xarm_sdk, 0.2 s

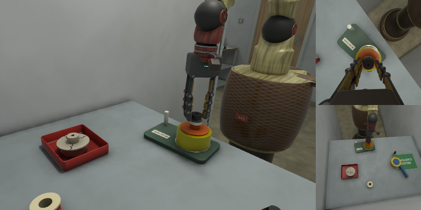R 563 13 129, 0 0 -100, -84 55 0, 44. Base. Camera 1083 379 396, -64 -67 -37, -74 67 6
arm.set_servo_cartesian([563.0, 13.4, 129.3, -179.8, -0.2, -123.2])
arm.set_gripper_position(281)
base.move(0.0, 0.0, 0.0)

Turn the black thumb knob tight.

arm.set_servo_cartesian([562.9, 13.6, 129.7, -179.9, -0.2, -95.2])
